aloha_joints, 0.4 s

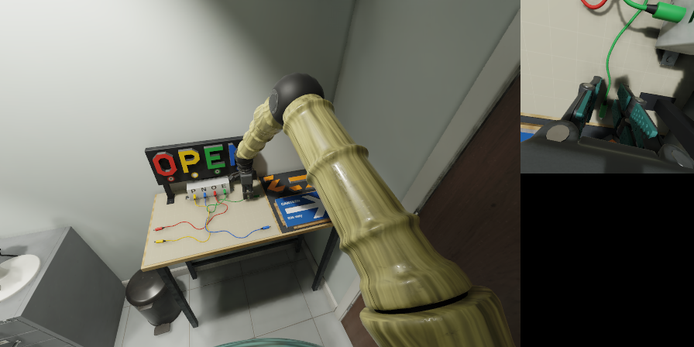R joints 113 -7 10 72 -13 -42 110, 889 -56 39, 0 -3 -100, 100 1 0, 30. Torso joints 757. Camera 136 -13 756, 78 -11 -62, -14 -99 0
[1.964, -0.125, 0.180, 1.251, -0.223, -0.731, 1.917, 0.26, 0.757]

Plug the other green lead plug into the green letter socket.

[1.949, -0.111, 0.185, 1.249, -0.245, -0.719, 1.860, 0.26, 0.757]
